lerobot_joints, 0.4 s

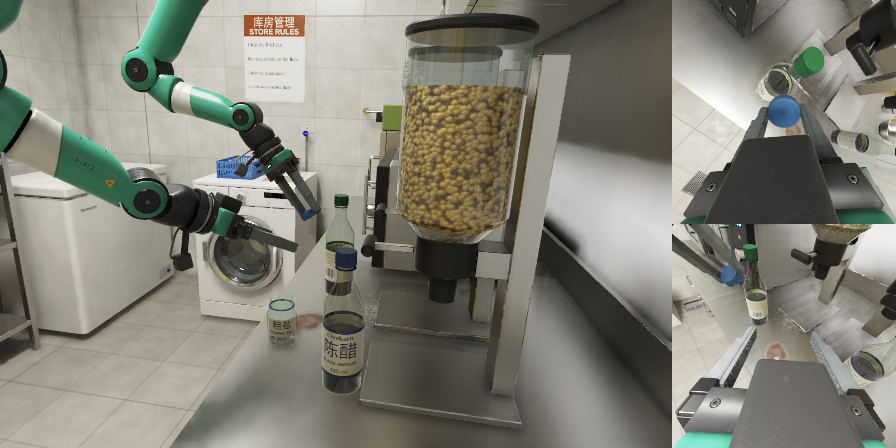R joints -50 -31 87 11 8 -10, 177 1 195, 60 67 -44, 75 -67 0, 80. L joints 2 -41 118 0 -41 49, 187 204 203, 58 1 -81, 63 -63 44, 46. Torso joints 593. Base. Camera 404 -693 431, -16 95 -27, 98 18 3
{"right_j1.pos": -50.0, "right_j2.pos": -30.8, "right_j3.pos": 86.9, "right_j4.pos": 11.3, "right_j5.pos": 8.0, "right_j6.pos": -10.4, "right_grip.pos": 100, "left_j1.pos": 1.5, "left_j2.pos": -41.4, "left_j3.pos": 117.6, "left_j4.pos": 0.2, "left_j5.pos": -40.5, "left_j6.pos": 49.3, "left_grip.pos": 57, "t1.pos": 592.7, "forward.pos": 0.0, "left.pos": 0.0, "turn_left.pos": 0.0}

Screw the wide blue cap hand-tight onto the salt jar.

{"right_j1.pos": -50.0, "right_j2.pos": -30.8, "right_j3.pos": 86.9, "right_j4.pos": 11.7, "right_j5.pos": 8.0, "right_j6.pos": -10.8, "right_grip.pos": 100, "left_j1.pos": -18.3, "left_j2.pos": -43.0, "left_j3.pos": 123.3, "left_j4.pos": 1.0, "left_j5.pos": -44.2, "left_j6.pos": 66.1, "left_grip.pos": 45, "t1.pos": 592.7, "forward.pos": 0.0, "left.pos": -0.1, "turn_left.pos": 0.0}
